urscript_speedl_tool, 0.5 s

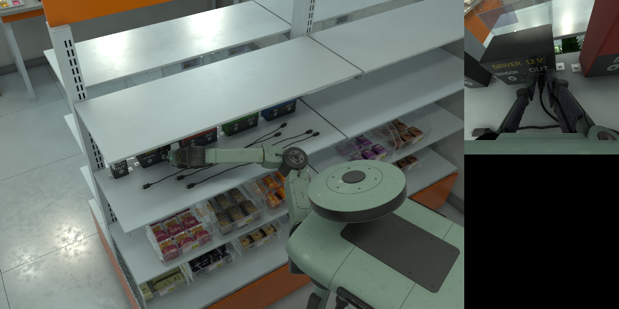R -246 1200 1316, -52 57 63, 84 21 51, 21. Base. Camera 1251, 1 67 74, 100 -1 0

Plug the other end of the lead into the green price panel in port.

speedl(in_tool([0.001, 0.016, -0.043, -0.05, 0.02, -0.27]), a=5)
rq_move(204)
set_base([0.000, 0.000, 0.000])
